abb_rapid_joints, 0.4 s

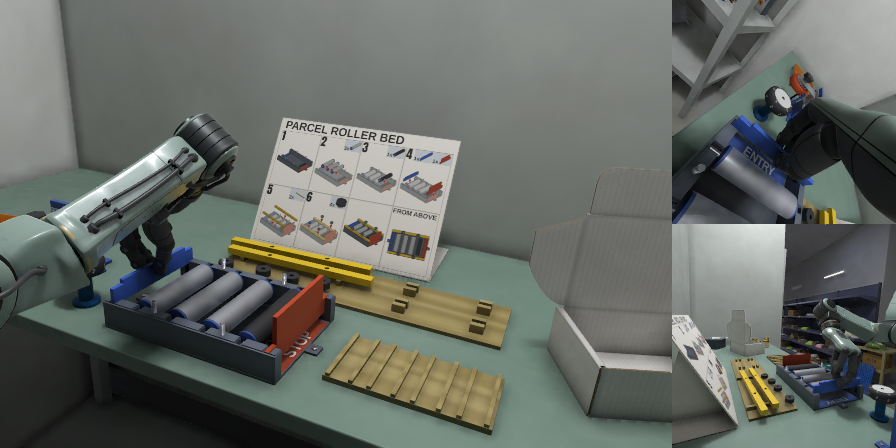R joints 2 14 96 42 -101 -92, 564 119 892, 22 8 -97, -13 99 5, 2, tips 19 44 148, 30 65 150, 9 65 149, -13 52 68. Torso joints 703. Camera 15 -529 1283, 81 46 -35, 51 -86 6
MoveAbsJ [2.3,14.1,95.9,42.4,-100.9,-92.0], vmax, fine, tool0;
g_MoveTo 1.7;
Set_thumb [19.3,44.3,147.9];
Set_index [30.1,64.9,149.8];
Set_middle [8.8,65.2,149.1];
Set_ring [-13.3,52.2,67.7];
Set_torso [702.8];

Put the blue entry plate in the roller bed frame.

MoveAbsJ [2.3,13.6,94.0,42.1,-99.1,-93.6], vmax, fine, tool0;
g_MoveTo 0.0;
Set_thumb [21.3,67.1,138.9];
Set_index [27.8,53.0,144.9];
Set_middle [6.9,54.5,143.7];
Set_ring [-13.3,52.3,67.7];
